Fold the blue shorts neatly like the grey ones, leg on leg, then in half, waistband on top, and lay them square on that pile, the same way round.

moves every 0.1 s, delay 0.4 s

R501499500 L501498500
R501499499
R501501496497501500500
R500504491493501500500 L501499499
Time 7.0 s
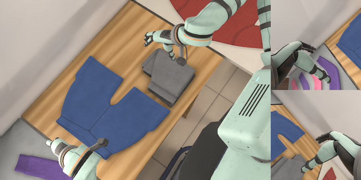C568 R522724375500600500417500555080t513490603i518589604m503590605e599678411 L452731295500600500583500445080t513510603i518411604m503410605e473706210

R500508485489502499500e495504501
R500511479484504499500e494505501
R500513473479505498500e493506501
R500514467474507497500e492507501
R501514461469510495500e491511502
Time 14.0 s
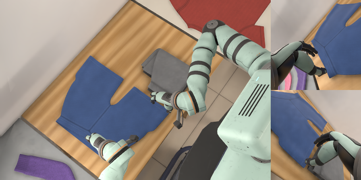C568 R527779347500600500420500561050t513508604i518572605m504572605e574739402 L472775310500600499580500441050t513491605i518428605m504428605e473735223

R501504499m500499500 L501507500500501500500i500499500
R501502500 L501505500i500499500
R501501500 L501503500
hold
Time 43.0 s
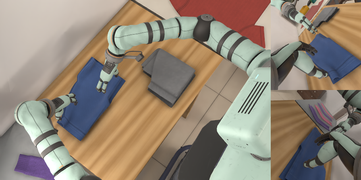C568 R479766366500600500439500421064t513501605i518577605m503578605e562729401 L443766340500600500439500421063t512499604i518423605m503423605e472725268

R499499487 B505487500
R499498486 B506487500
R499498484 B506486500
R498499484 B506486500
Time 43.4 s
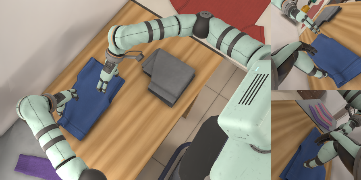C568 R479766366500600501439500421064t513501605i518577605m503578605e562729403 L443766344500600500439500421063t512499604i518423605m503423605e473725271

R499499485 B506486500
R499498484 B506485500
R499498484 B506485500
R499498486 B506486500
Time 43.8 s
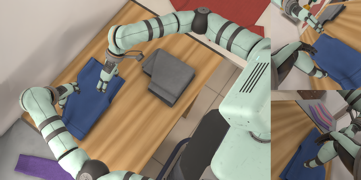C568 R479766366500600501439500420064t513501605i518577605m503578605e560730409 L445766352500600500439500421063t512499604i518423605m503423605e474725279

R499498486 B506487500
R499498486 B506487500
R499499487 B505488500
R499499488 B505489500
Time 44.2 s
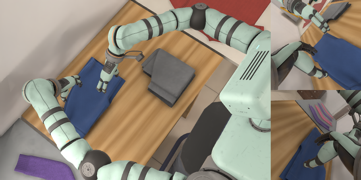C568 R480766366500600501439501421064t513501605i518577605m503578605e559730412 L446766358500600500439500421063t512499604i518423605m503423605e475725284

R500498489 B505490500
R500498491 B504491500
R500498492 B503493500
R500498493 B502494500
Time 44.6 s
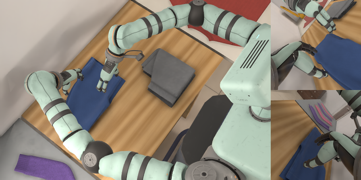C568 R479767366500600500439500420064t513501605i518577605m503578605e557730416 L447766365500600500439500421063t512499604i518423605m503423605e476725292

R500498494 B501496500
B501498500
R501498498
hold
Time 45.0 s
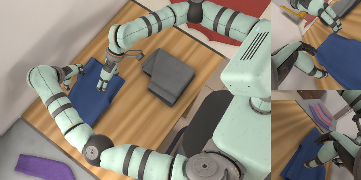C568 R480766367500600500439500420064t513501605i518577605m503578605e557730418 L447766368500600500439500421063t512499604i518423605m503423605e477725295

hold
hold
hold
R500499499 L502500500
